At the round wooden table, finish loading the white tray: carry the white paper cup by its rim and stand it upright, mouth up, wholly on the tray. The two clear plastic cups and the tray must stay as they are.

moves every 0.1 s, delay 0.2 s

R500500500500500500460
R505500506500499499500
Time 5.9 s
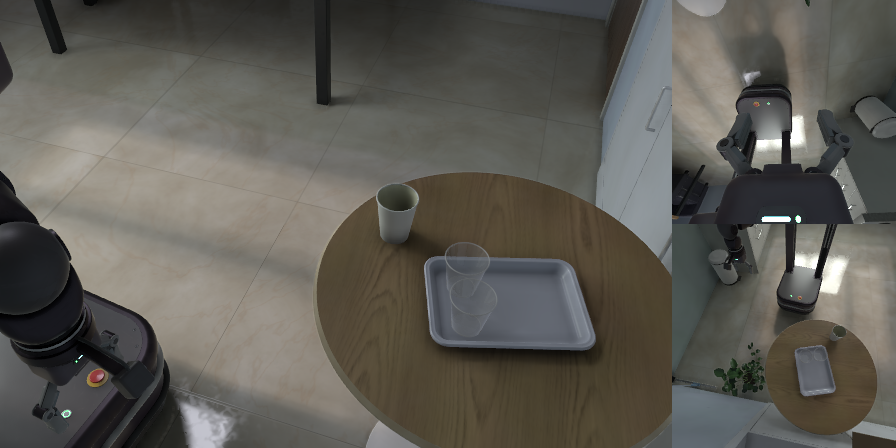C545 R435642331500600500456500410070e418593349

R513500515500498497500
R522500526499497494500
R528499534499497492500
R532498539499496491500
R534498540499495490500
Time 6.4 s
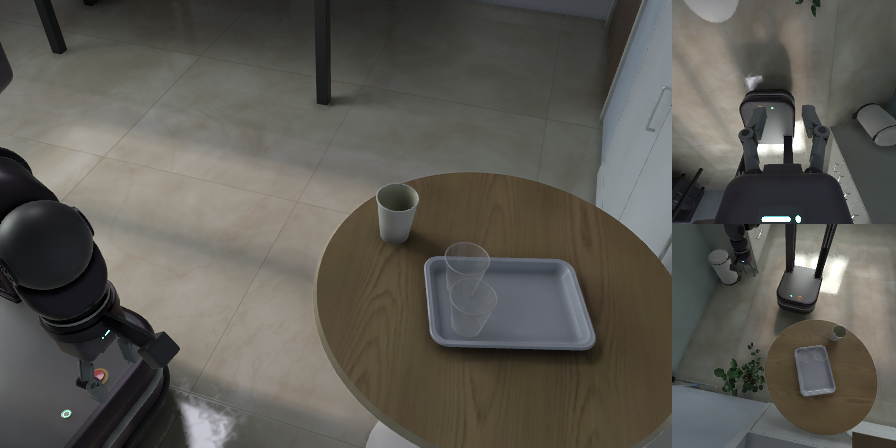C545 R442642339506600499459502409034e420593355

R535497541499495490500
R534497541499496490500
R534496540499496490500
R534496540499495490500
R534495540499495490500
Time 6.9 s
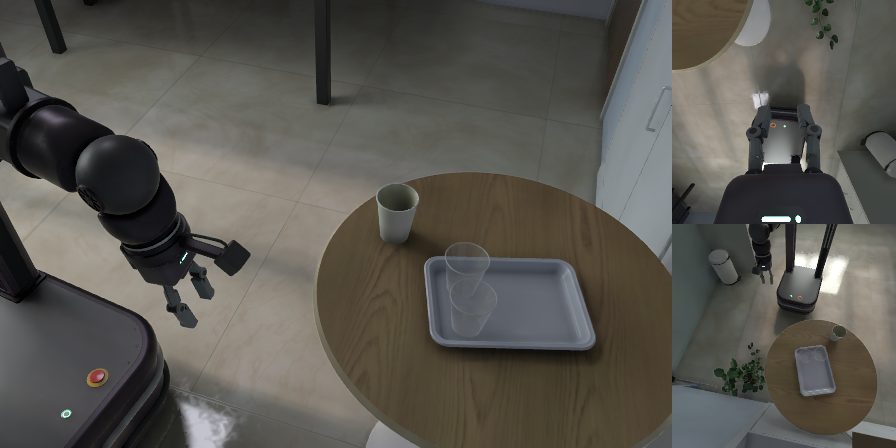C545 R460641361523597498467506406030e428593374

R534495540499495490500
R533494540499495491500
R534493540499495491500
R534493540499496490500
R534493540499496490500
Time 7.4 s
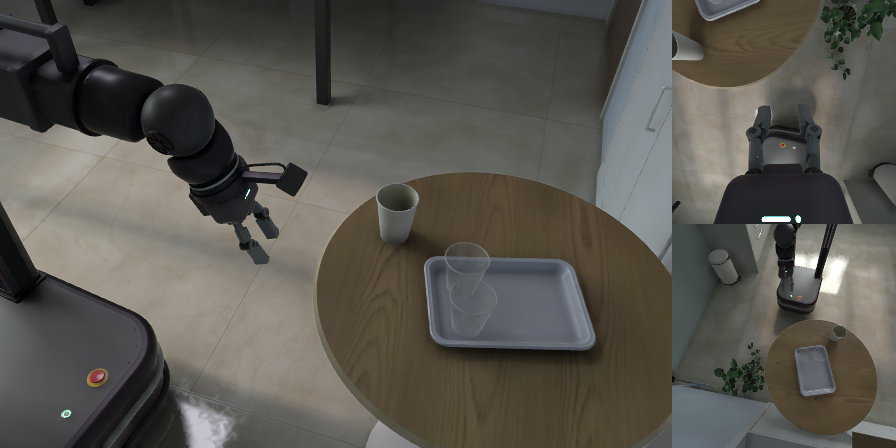C545 R478638382539592498477508403030e436593392

R533492540499495490500
R534491540499495490500
R534491539499495491500
R534490540499495491500
R533490540499495490500
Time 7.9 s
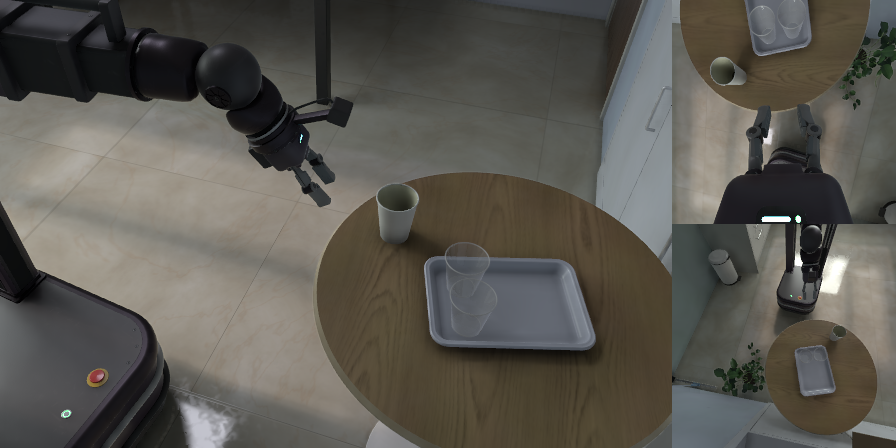C545 R495635402553585499486508401030e445594409

R533490539499495490500
R533490539499496491500
R533489539499496491500
R528489534499496492500
R520492524500497494500
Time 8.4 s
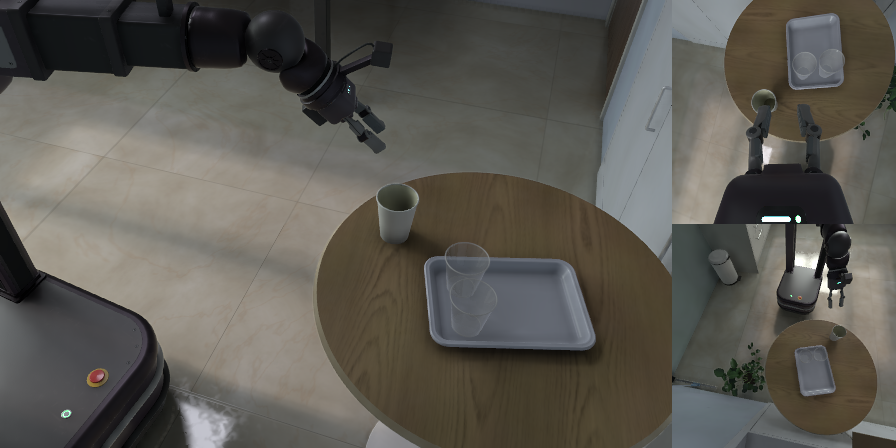C545 R515629425568573503496507400030e456594426

R512495513500498496500
R505498505
hold
R499500500
hold
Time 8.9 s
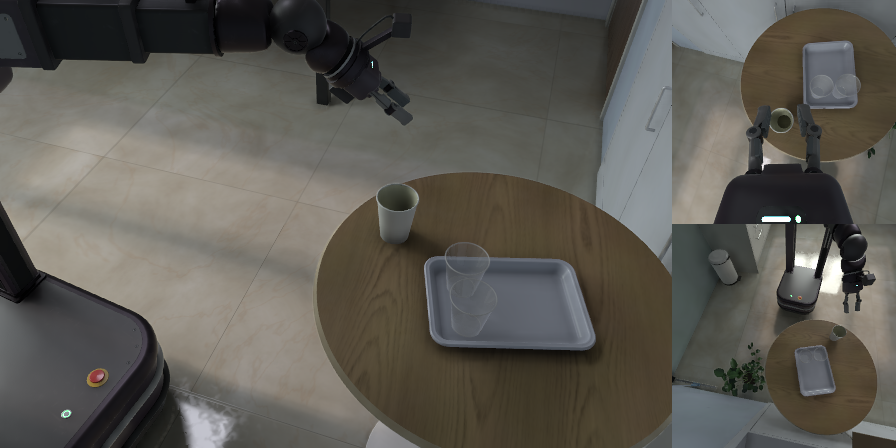C545 R523626434573568505501507400030e462593434

hold
R500501500
R500504500
R500509500e500509499
R500515500e500515499
R500521500e501519499
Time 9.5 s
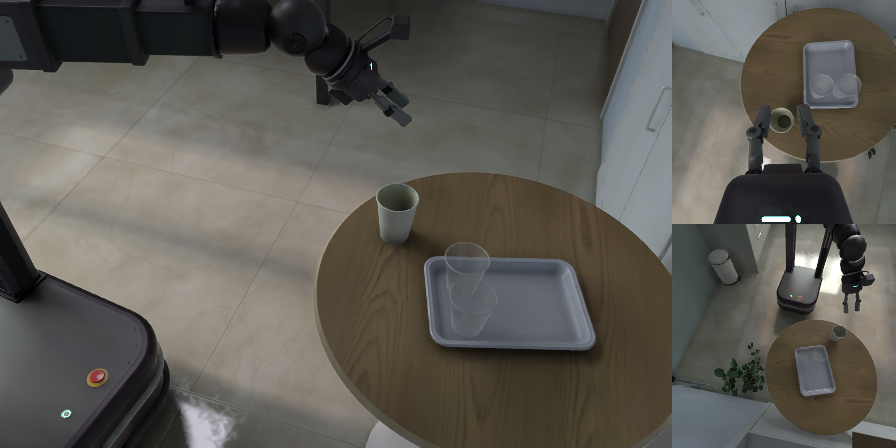C545 R522627434573568505501507400030e462594434

R500526500e502522500
R500530500e503523500
R500528500e502522500
R500526500e501522499
R500525500e500522499
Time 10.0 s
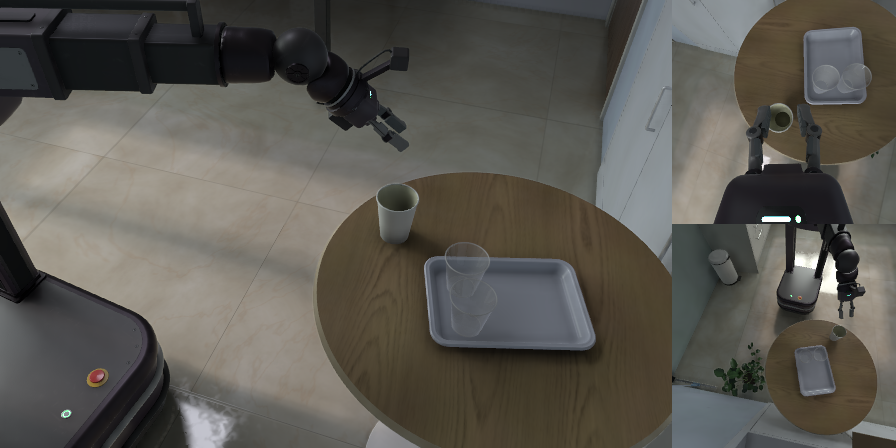C545 R522638434572569505501507400030e462605434

R500526500e501522499
R500526500e501522499
R500527500e501522499
R500525500e501522499
R500525500e501522499
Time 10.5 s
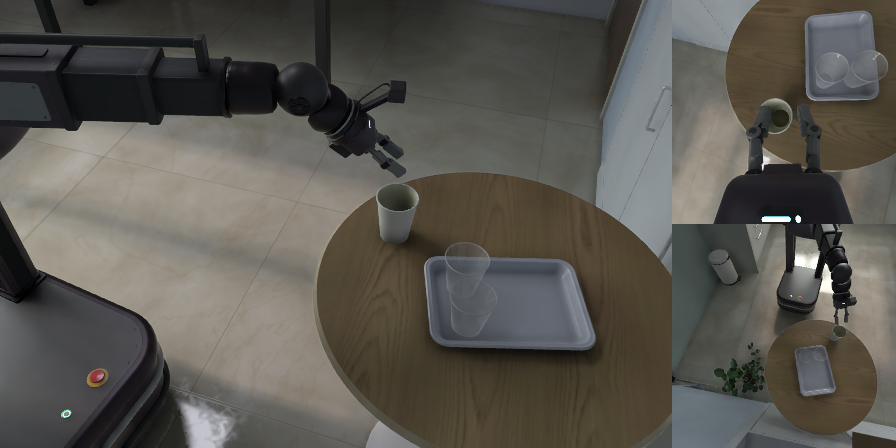C545 R522652434572569505501507400030e462617434

R500526500e501522499
R501527500e502522499
R500526500e501522499
R500523500e499522499
R500518500e498521499
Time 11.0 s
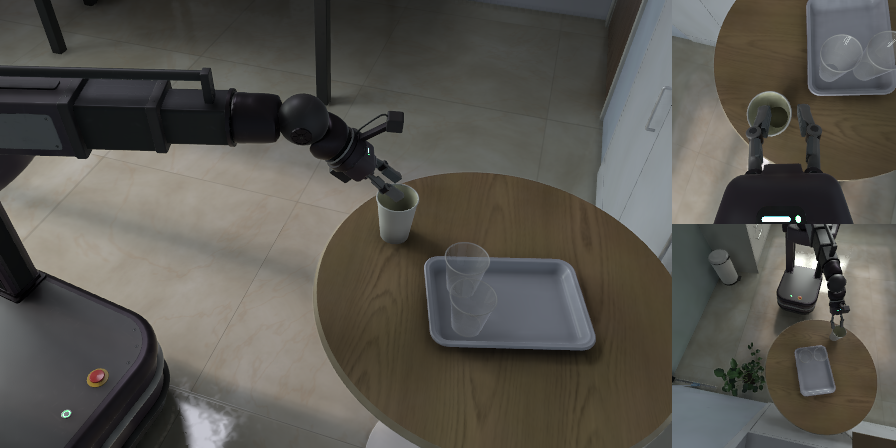C545 R523665434572569505501507400030e463630434

R500512500e499514499
hold
hold
R501503500500500504500
R503509499500499508500
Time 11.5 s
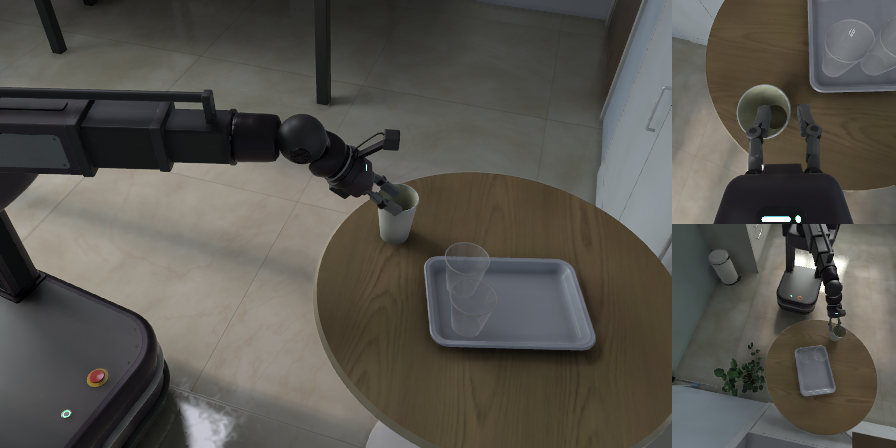C545 R522671434573568505501507400030e462638434

R505513499500499511500
R505516499500499513500
R504514500500499513500
R503510500500500510500
R502505500500500505500
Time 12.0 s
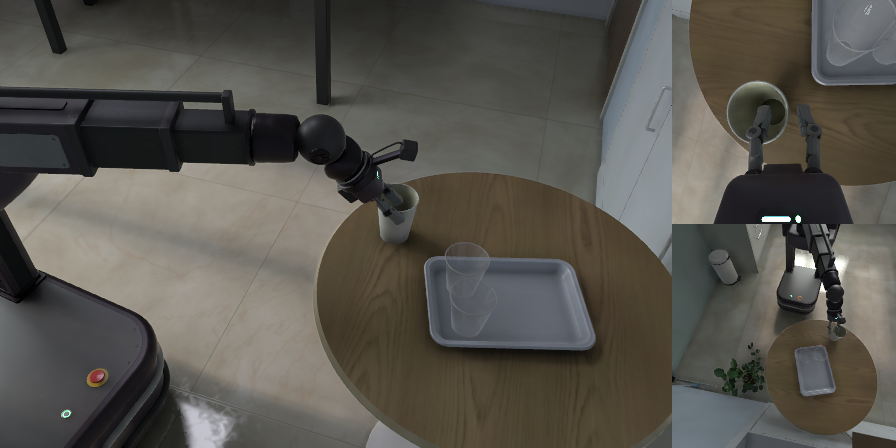C545 R524676434562578506501507400030e469638433

R500502500500500502500
hold
R500500500500500500470
hold
hold
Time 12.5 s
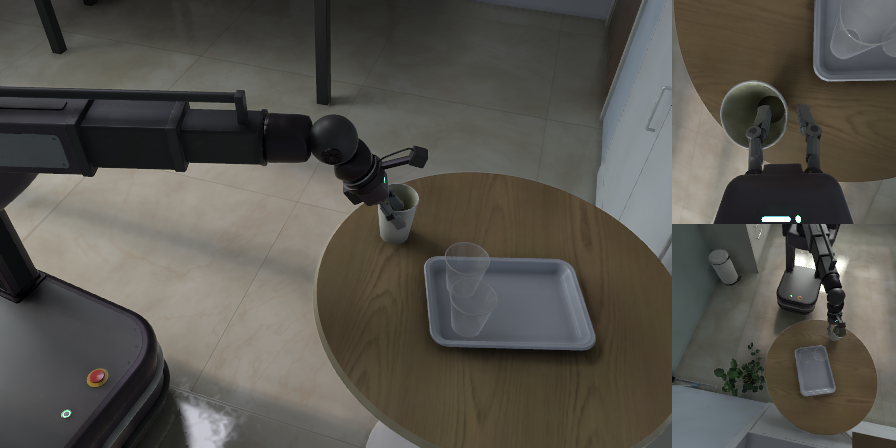C545 R525679434555584506501507400030e473638433

hold
hold
hold
hold
hold
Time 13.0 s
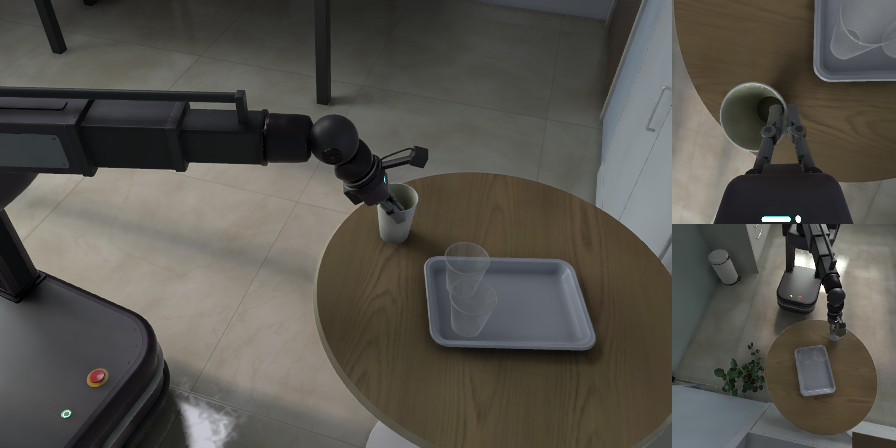C545 R525679434555584506501507400004e473638433

R500497499
R500491499e500491499
R500482500e499484500
R500477500e499478500
R500476500e500477500
R500481500e500481500
R500490500e500490500
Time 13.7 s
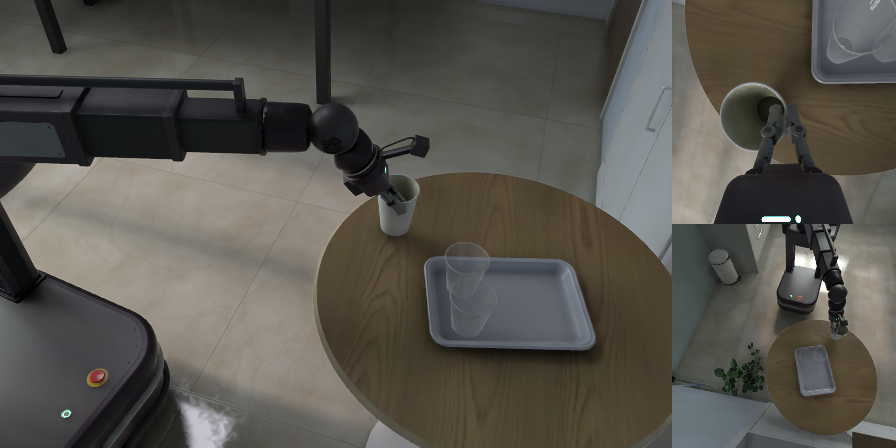C545 R525672434555583506501507400004e473632433

hold
hold
R511500497
R523500494500501500500
R537500489500503500500
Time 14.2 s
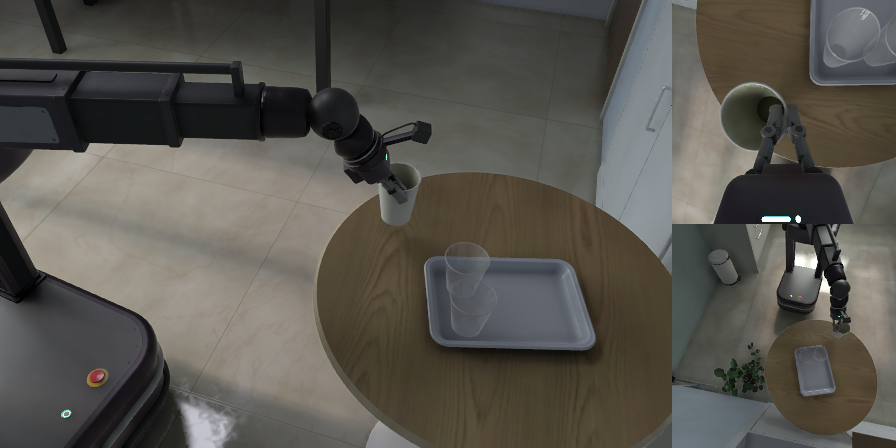C545 R525667434555583506501507400004e473626433

R546500486500503500500
R550500484500503500500
R550500483500503500500
R549499482499504500500
R547500479499504500500
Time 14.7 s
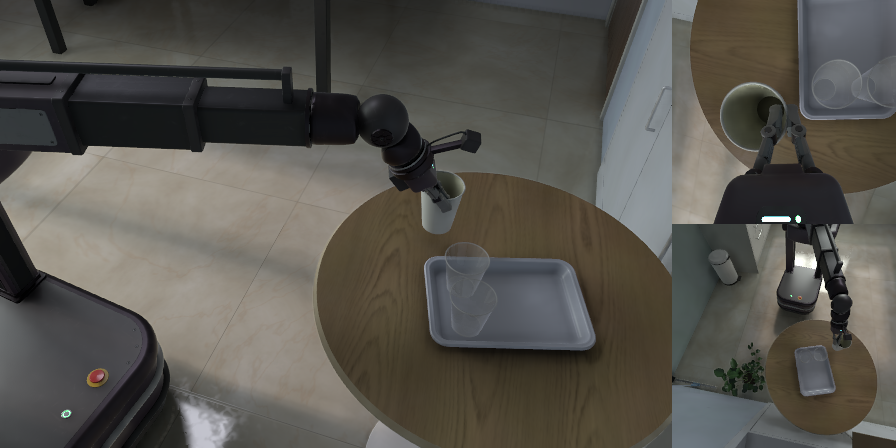C545 R545667428555584504497507400004e493626429

R541500472500503500500
R534499464500503500500
R528499456500503500500
R523500456500503500500
R517500464500503500500
